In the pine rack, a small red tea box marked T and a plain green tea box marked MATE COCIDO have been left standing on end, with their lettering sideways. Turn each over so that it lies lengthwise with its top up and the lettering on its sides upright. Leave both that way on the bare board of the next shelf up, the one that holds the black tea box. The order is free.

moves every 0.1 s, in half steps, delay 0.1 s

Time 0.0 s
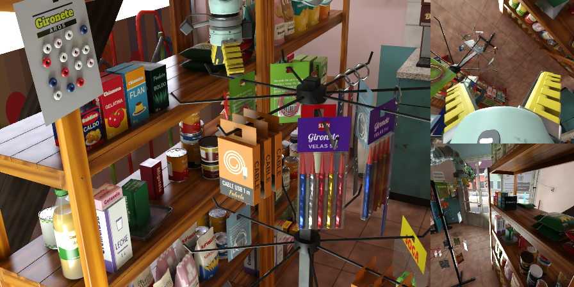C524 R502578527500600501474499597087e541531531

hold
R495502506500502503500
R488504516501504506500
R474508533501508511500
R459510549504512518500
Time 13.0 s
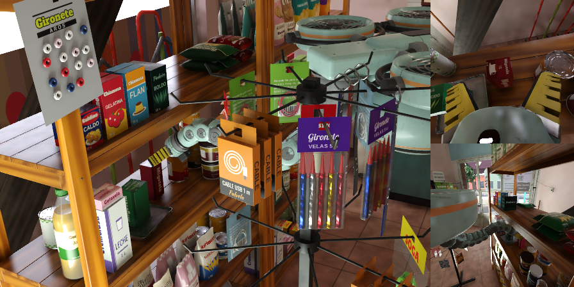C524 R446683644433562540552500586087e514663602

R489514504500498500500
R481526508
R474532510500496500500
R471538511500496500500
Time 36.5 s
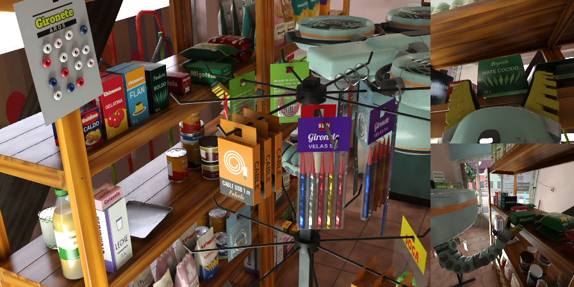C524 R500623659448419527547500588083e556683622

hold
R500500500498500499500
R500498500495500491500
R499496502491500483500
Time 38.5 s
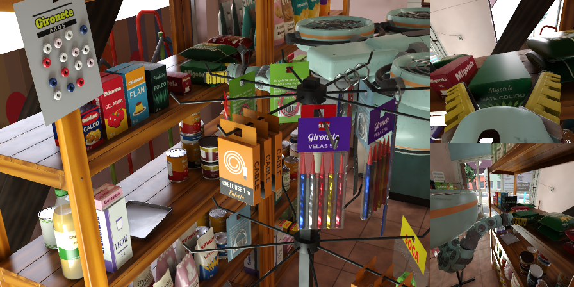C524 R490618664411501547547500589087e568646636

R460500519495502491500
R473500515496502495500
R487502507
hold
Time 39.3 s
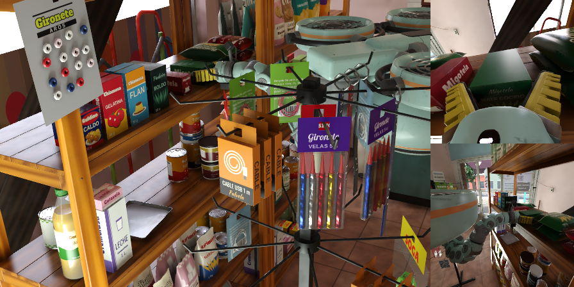C524 R483618668412508547547500588087e556644637

R544498483500500497500
R563498478498496496500
R585494472498492496500
R599492473496488495500
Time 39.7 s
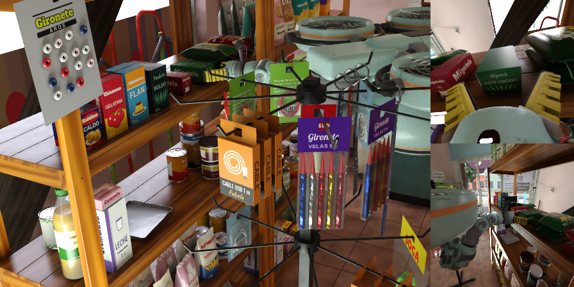C524 R496618663411510545545500589087e571642638

R597494479495486494500
R583494484495486494500
R561494489495488496500
R541496494497490498500
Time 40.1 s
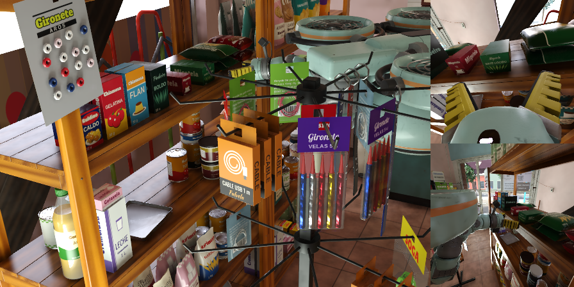C524 R512617660409515538539502592087e584641639

R521496496
hold
hold
hold
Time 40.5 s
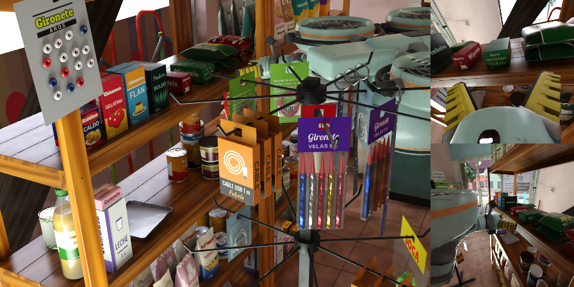C524 R516616660408516535536503593087e588642640

hold
hold
hold
hold
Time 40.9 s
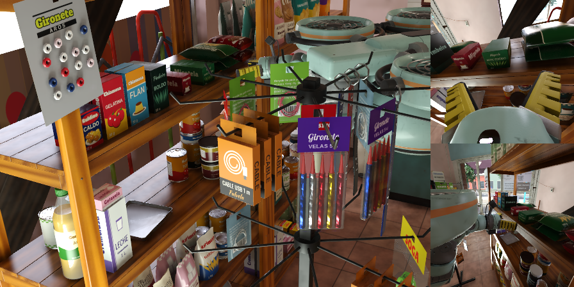C524 R516616660408516535536503593087e588642640

hold
hold
hold
hold
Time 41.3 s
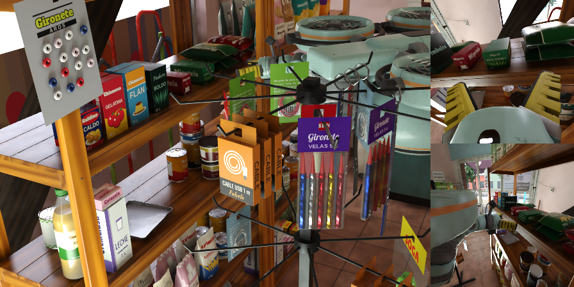C524 R516616660408516535536503593087e588642640

done
